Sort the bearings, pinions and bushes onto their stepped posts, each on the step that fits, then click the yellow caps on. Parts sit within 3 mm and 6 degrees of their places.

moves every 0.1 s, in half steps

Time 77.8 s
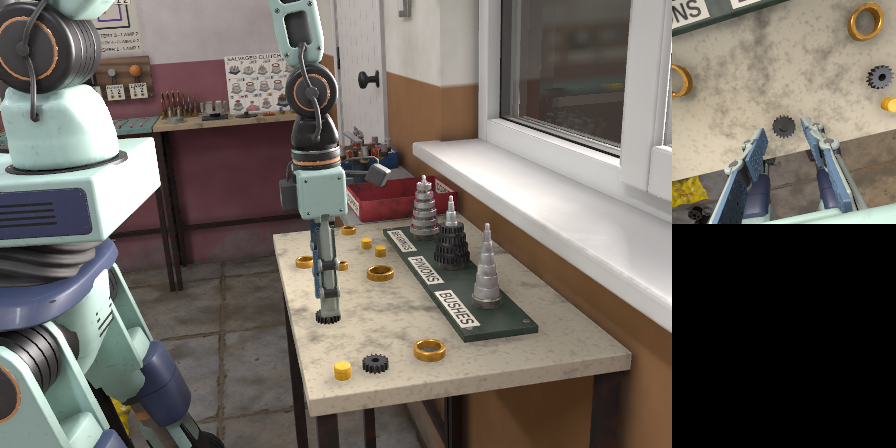C518 R493589457500600500517500401052e472433457

R500526500
R500522500
R500512500500500500470
R502506501
R502504501
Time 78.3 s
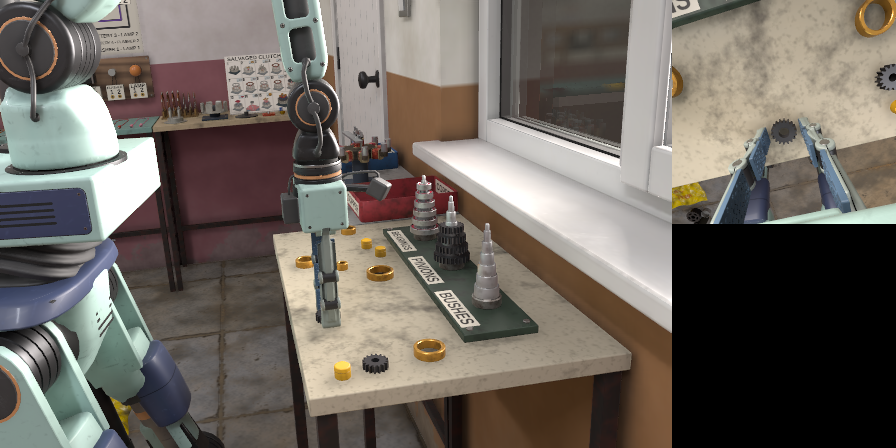C518 R493593457500600500517500401040e476437457

hold
hold
hold
hold
R503478502
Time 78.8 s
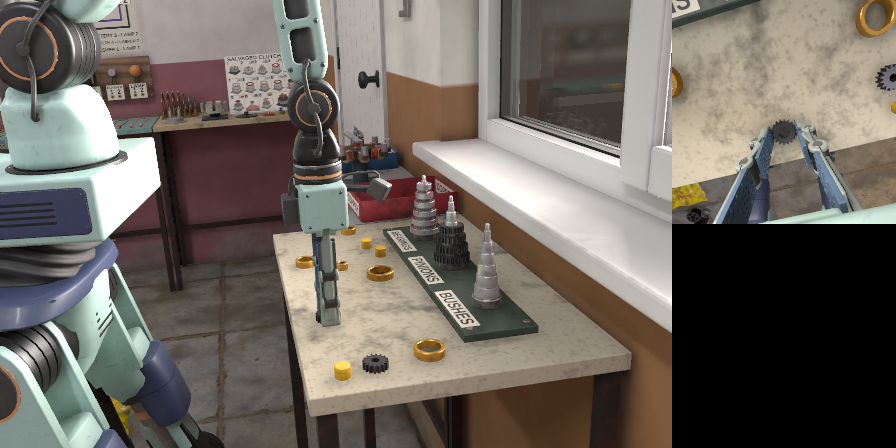C518 R493593458500600500517500401034e476437457

R511454508
R529440521
R549438535
R562442544
R566450549
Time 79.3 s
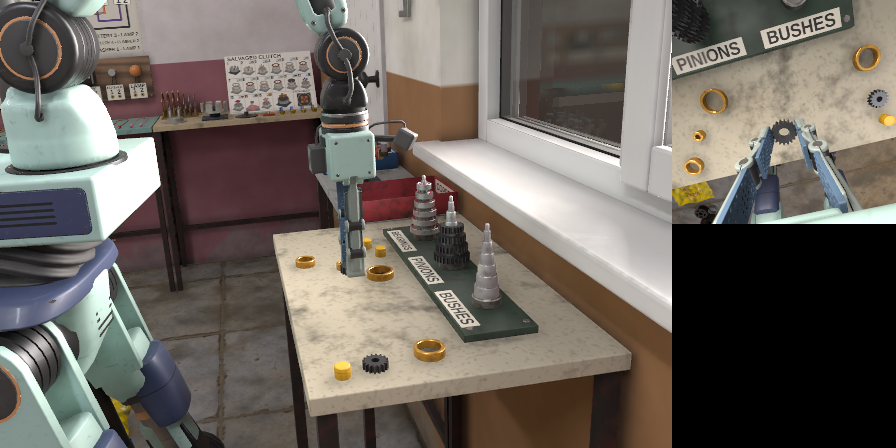C518 R504577466500600500517500401034e466429461

R569452552
R572454551
R572456551e500506527
R569456552
R569456552
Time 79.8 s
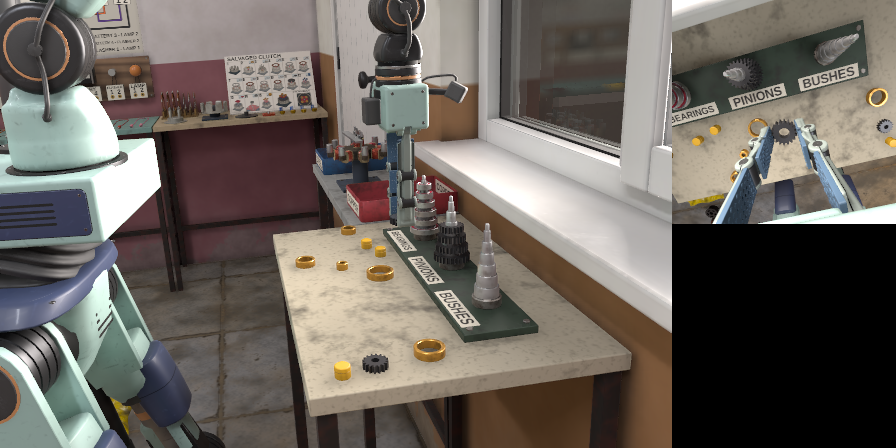C518 R524564480500600500517500401034e465429468

R572456551
R572464551
R567474551
R553490540
R539504528
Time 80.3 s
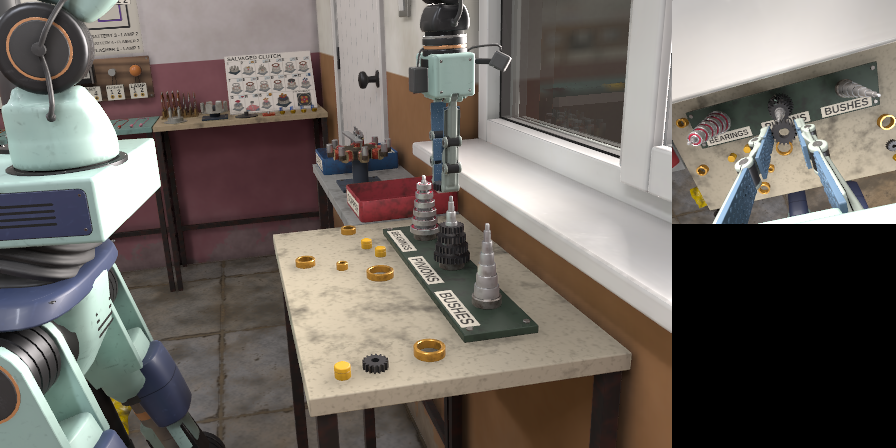C518 R541558493500600500517500401034e472436474

R521508512
hold
hold
hold
R500514500
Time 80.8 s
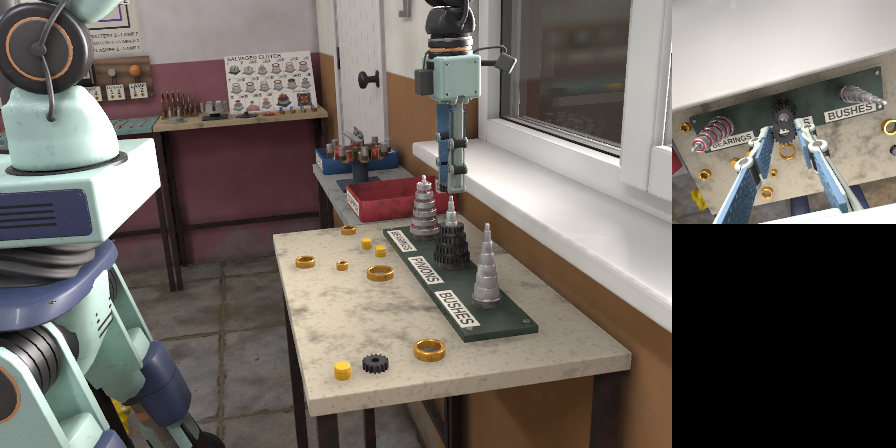C518 R543559493500600500517500401034e473438475

R500528500
R500536500
R500536500
R500532500
R500526500
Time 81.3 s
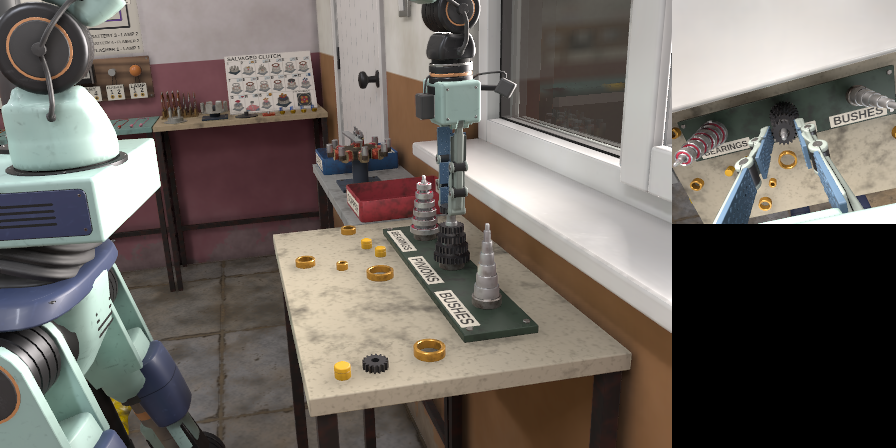C518 R543568494500600500517500401034e477442476

R500520500
R498518499
R500510500
hold
R500500500
hold
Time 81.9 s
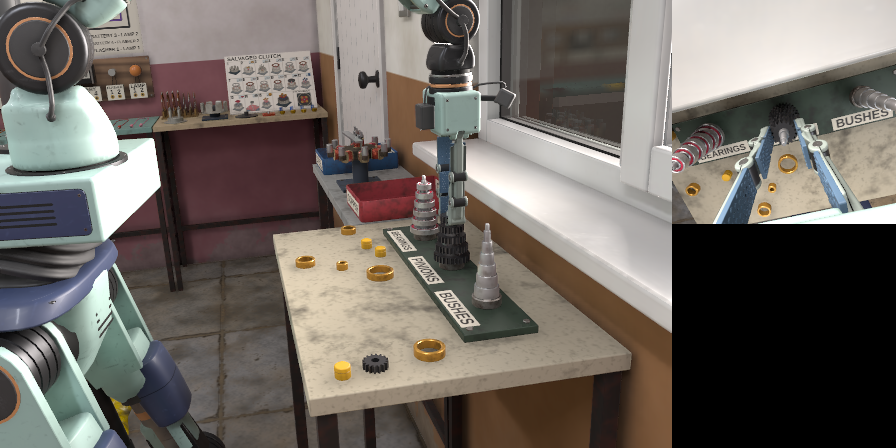C518 R543571493500600500517500401034e478443476

R500500500500500500511
hold
hold
hold
R498496499
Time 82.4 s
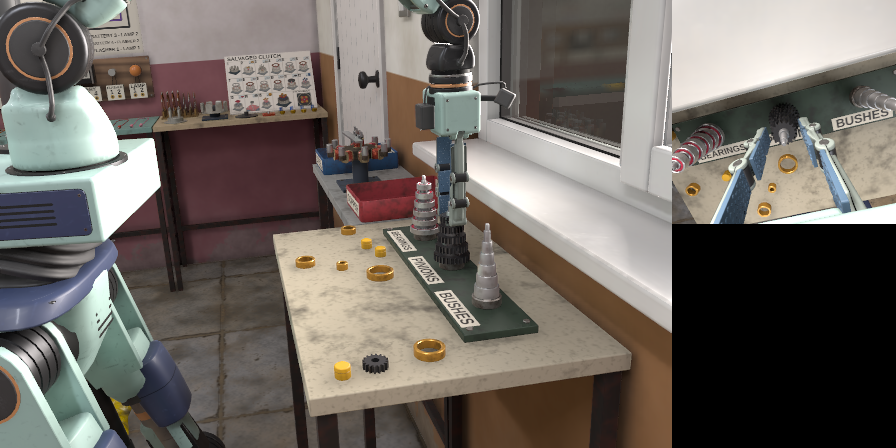C518 R543571493500600500517500401045e478443476

R491480499
R481464496
R459470488
R440488474
R438506446
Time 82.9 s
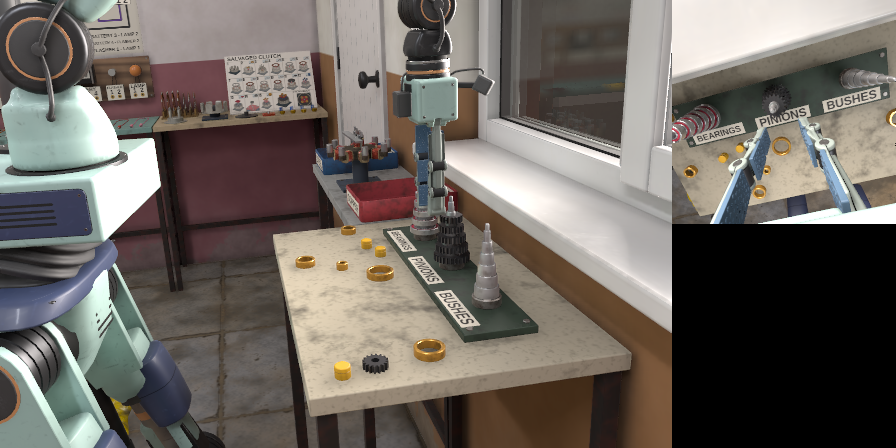C518 R532566489501600500517500401045e472436474

R445518422499500502503
R456526407
R464528403
R468528401
R469528399500500500500
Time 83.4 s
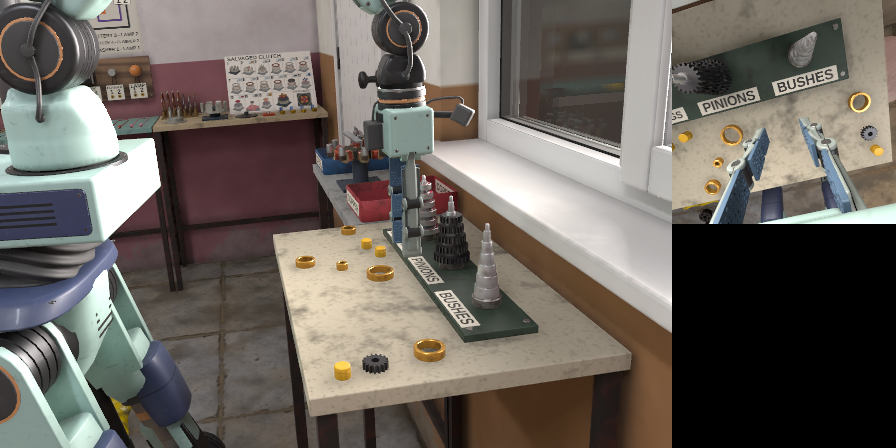C518 R521573463500600500517500401048e469432462

R469526402
R468526401
R469528402
R469530402
R469532402
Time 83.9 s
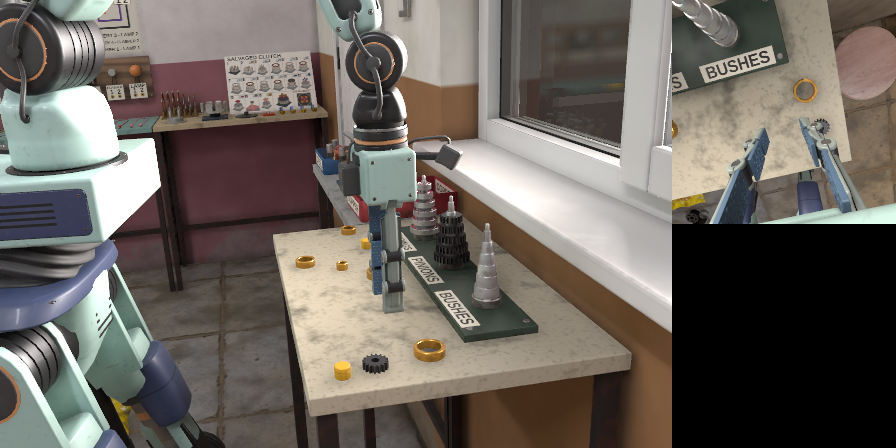C518 R512581436500600500517500401048e470433446

R472534409
R477538432
R486536458
R495522479
hold
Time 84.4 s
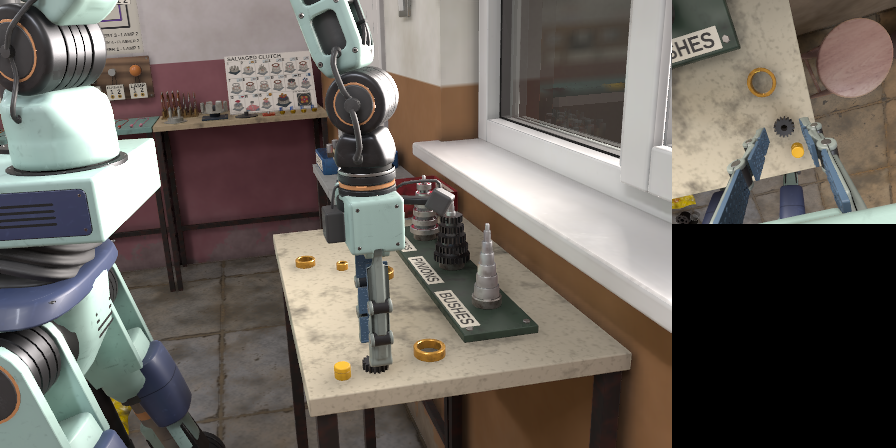C518 R508589423500600500517500401048e473439434

R500500500
hold
R500502500
R501512498
R500524500
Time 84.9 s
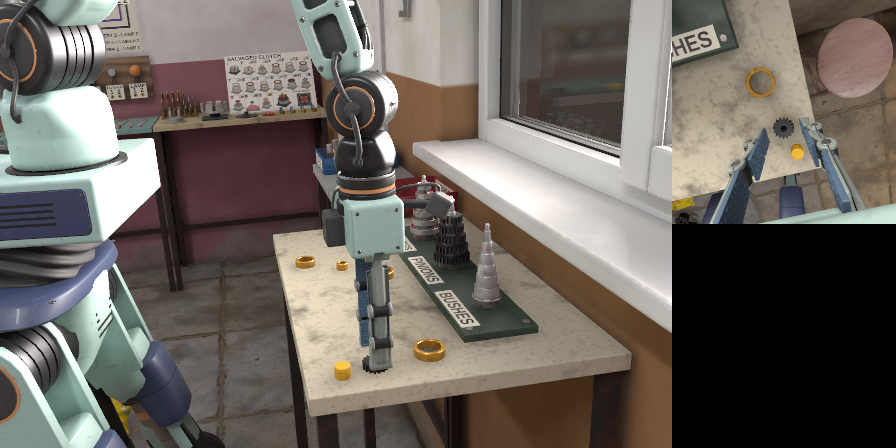C518 R508591422500600500517500401048e474439434

R500522500
R500514500500500500470
R500506500
R500504500
hold
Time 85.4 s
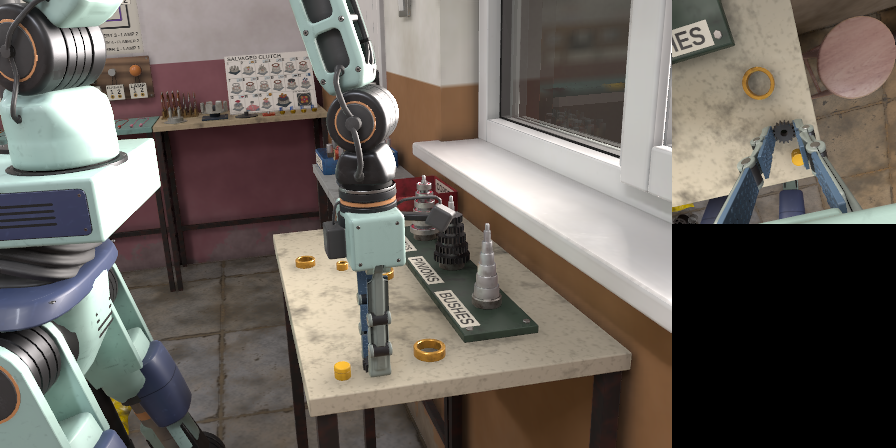C518 R508593422500600500517500401030e476442433

hold
hold
hold
R503476507
R508452516
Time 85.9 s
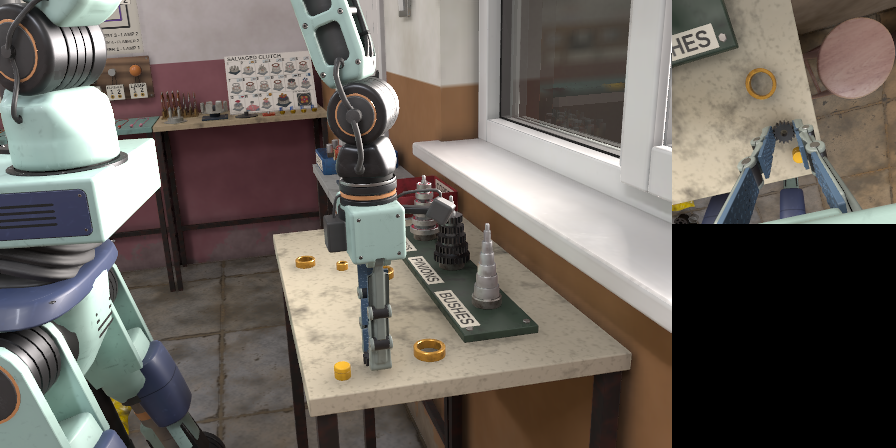C518 R508590423500600500517500401029e475441434

R520440541
R531442564
R539450577
R541456584
R540462585
